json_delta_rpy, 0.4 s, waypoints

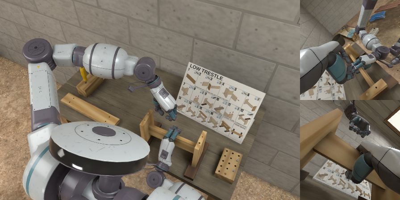R 584 -1 101, 98 0 -18, 18 0 98, 25, tips 22 29 149, 29 81 152, 7 66 151. L 547 41 256, 4 -1 -100, 15 99 0, 3, tips 25 -41 133, 27 -75 135, 9 -54 92. Base. Camera -73 -300 1222, 53 36 -77, 51 -86 -4

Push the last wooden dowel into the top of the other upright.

{"right": {"position": {"x": 0.6, "y": 0.0, "z": 0.1}, "rotation": {"roll": -0.5, "pitch": 0.1, "yaw": 0.1}, "grip": 0.08, "thumb": {"thumb_x": 3.3, "thumb_y": 43.0, "thumb_z": -15.0}, "index": {"index_x": 0.3, "index_y": -15.7, "index_z": -2.9}, "middle": {"middle_x": 0.2, "middle_y": -7.7, "middle_z": -2.8}}, "left": {"position": {"x": -2.2, "y": -97.6, "z": 19.3}, "rotation": {"roll": -1.8, "pitch": -2.9, "yaw": 7.6}, "grip": 0.03, "thumb": {"thumb_x": 0.1, "thumb_y": 0.5, "thumb_z": 0.0}, "index": {"index_x": 0.0, "index_y": -0.6, "index_z": 0.1}, "middle": {"middle_x": 0.0, "middle_y": 0.0, "middle_z": 0.4}}, "base": {"forward": 0.1, "left": 0.0, "turn_left": 0.0}}
